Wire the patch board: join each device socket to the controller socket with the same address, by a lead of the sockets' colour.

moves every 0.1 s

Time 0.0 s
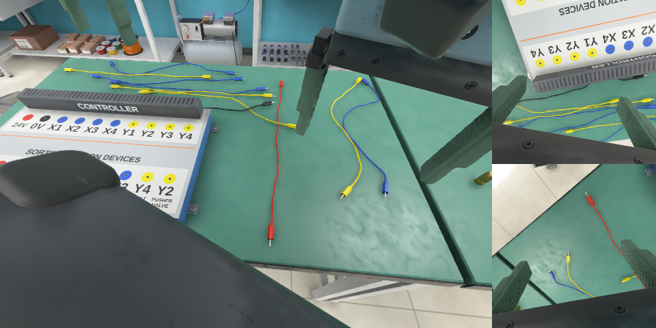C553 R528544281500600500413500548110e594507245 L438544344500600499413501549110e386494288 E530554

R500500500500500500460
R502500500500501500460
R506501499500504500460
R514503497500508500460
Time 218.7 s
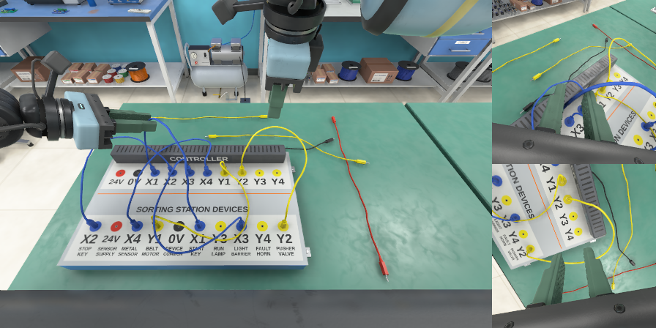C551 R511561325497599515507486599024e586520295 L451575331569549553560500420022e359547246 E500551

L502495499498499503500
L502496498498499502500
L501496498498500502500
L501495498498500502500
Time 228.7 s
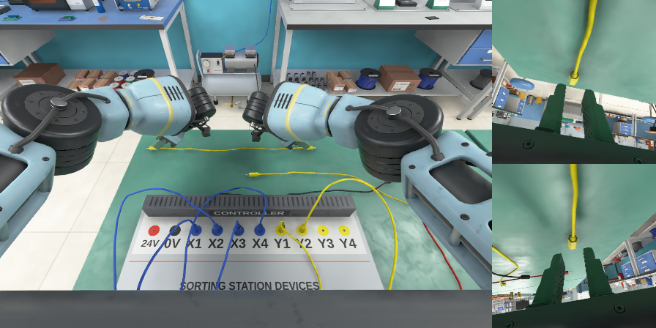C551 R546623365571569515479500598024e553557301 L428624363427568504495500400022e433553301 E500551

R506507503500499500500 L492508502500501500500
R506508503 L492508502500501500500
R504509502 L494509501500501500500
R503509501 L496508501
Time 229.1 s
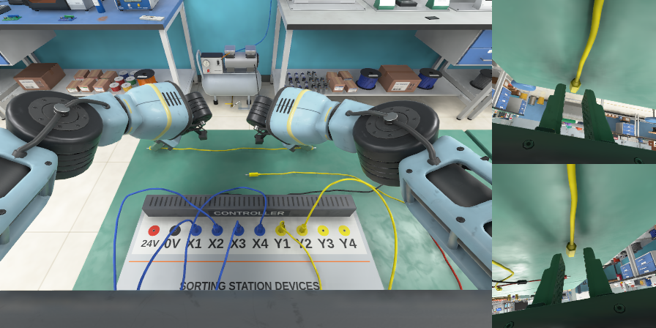C551 R548626366571569516478500598024e553559301 L425627364427568505494500400022e432556300 E500551

R502508500 L497508501
R502506500 L499507500
R501504500 L500504500
hold
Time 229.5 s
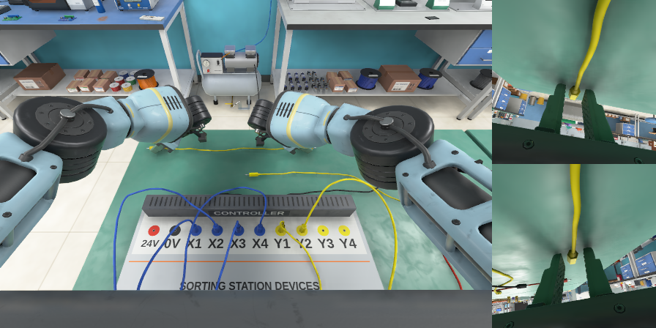C551 R549628366571569516478500598024e553561301 L424630364427568504494500400022e433558300 E500551

hold
R500500500500500500476 L500501500500500500478
hold
hold
hold
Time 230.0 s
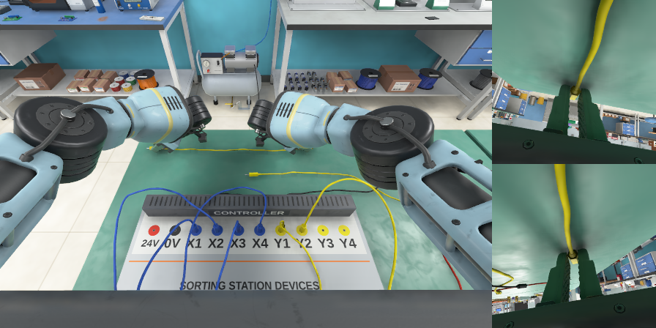C551 R549628366571568516478500598012e553561301 L424630364427568504494500400012e433558300 E500551

hold
hold
R497495501 L503495501
R493487501500500501500 L506487501501500498500
R491475499501501506500 L511474499502498494500
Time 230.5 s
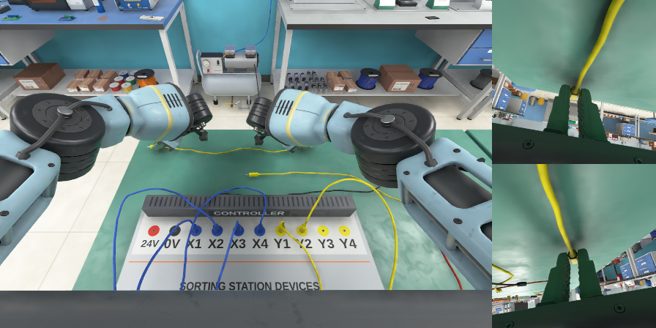C551 R547626366571569516478500598011e553559301 L426627364427569505494501400012e432555300 E500551

R491465497501503510500 L514465496503496490500
R492458496501504514500 L517457495504495487500
R491457495501504516500 L517455494505494484500
R492454495502505518500 L517453494506493483500
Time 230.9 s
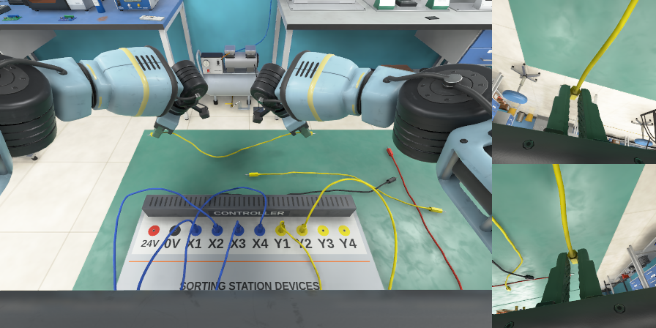C551 R543609365557581515483494598011e564545303 L433610362441581505502508400012e422541299 E500551

R493456494501505518500 L518455492506493483500
R498463492501505518500 L521462489505494483500
R502470489501505517500 L524469485505494483500
R506475486502504517500 L527475482505493483500
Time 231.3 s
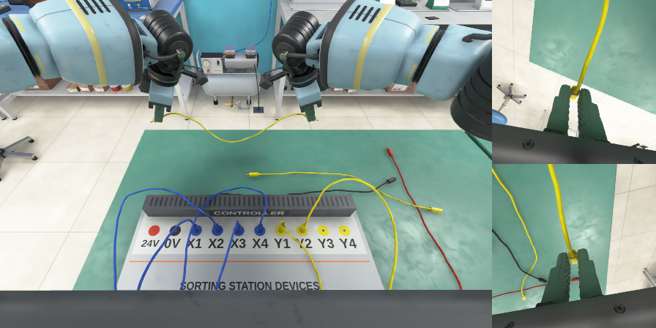C551 R542592361535593513493489599011e579535300 L442593357463592508514514402012e412530295 E500551

R507478485502504518500e543488486 L528478480506493483500
R508481484501505518500 L528481478506494483500
R509482483501505518500 L529482478506494482500
R510484482501504517500 L530484477505494483500
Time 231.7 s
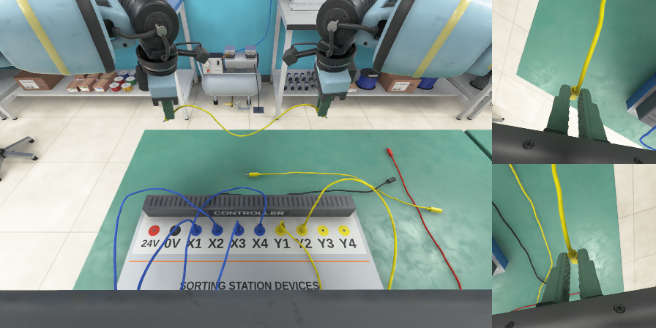C551 R545585355513598514501486599011e597532294 L453585350483598514526518405012e402526291 E500551

R511484482501504517500 L530484477505494483500
R512485481502504518500 L531485476505494483500
R512485481502504518500 L531486476505494483500
R512485481501505517500 L531486476506494483500e488497492
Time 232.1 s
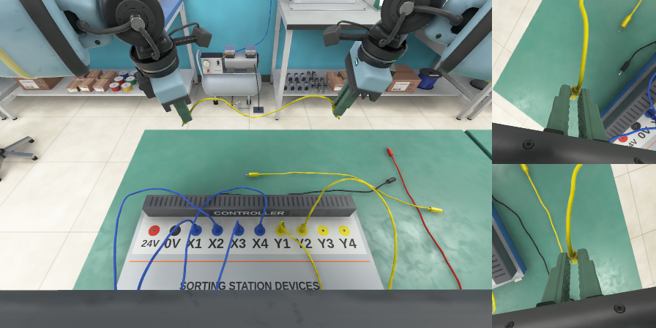C551 R551577346484597517513485598011e615534283 L468577338509597523541517410012e396526287 E500551

R512486481501504517500 L530486476506494483500
R512486481501504517500 L530485475505494483500
R513485481501504518500 L531485475505494482500
R513484482501504518500 L531485476506494483500
